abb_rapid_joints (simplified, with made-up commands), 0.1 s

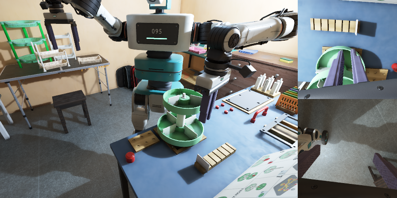R joints 114 -5 66 121 56 98 57, 183 -487 341, 0 0 -100, 0 -100 0, 128. L joints 105 46 -103 100 -80 87 107, 469 228 194, -1 0 -100, 82 -57 -1, 17. Torso joints 390. Base. Camera 927 126 517, -85 -18 -50, -21 98 0
T_ROB_R: MoveAbsJ [113.6,-5.4,66.1,121.1,56.3,98.0,56.7], v10, fine, tool0;
T_ROB_R: g_MoveTo 128.0;
T_ROB_L: MoveAbsJ [104.9,46.3,-102.9,99.6,-79.7,86.6,107.2], v10, fine, tool0;
T_ROB_L: g_MoveTo 16.7;
Set_torso [390.4];
Set_base [0.0,0.0,0.0];

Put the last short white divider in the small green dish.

T_ROB_L: MoveAbsJ [98.9,43.8,-104.4,93.1,-84.0,81.7,98.0], v400, fine, tool0;
